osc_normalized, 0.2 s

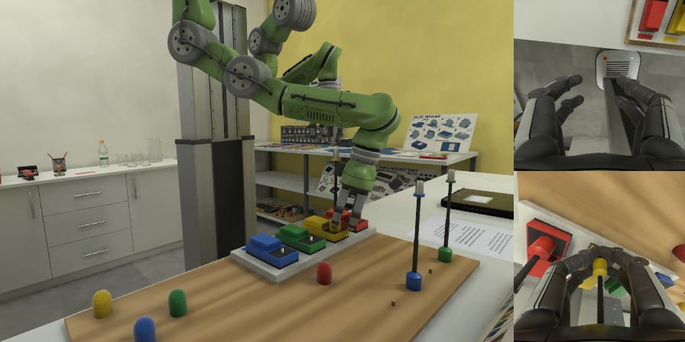R 409 -60 818, -24 -10 -97, 40 -91 0, 0, tips 18 -5 145, 18 5 145, -18 18 146, -18 -17 146. L 221 180 993, 0 0 -100, -4 -100 0, 49, tips 18 33 147, 18 -32 147, -18 -32 147, -18 32 147. Base. Camera 727 -676 1057, -68 71 -17, 72 69 -3

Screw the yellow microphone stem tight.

[0.005, -0.011, 0.000, -0.001, 0.001, -0.188, 1.00, 0.000, 0.003, -0.006, 0.000, 0.000, 0.000, 0.000, -0.004, -0.007, 0.000, 0.000, 0.000, 0.000, 0.000, 0.000, 0.000, 0.000, 0.000, 0.21, 0.000, 0.000, 0.000, 0.000, 0.000, 0.000, 0.000, 0.000, 0.000, 0.000, 0.000, 0.000, 0.000, 0.000, 0.000]
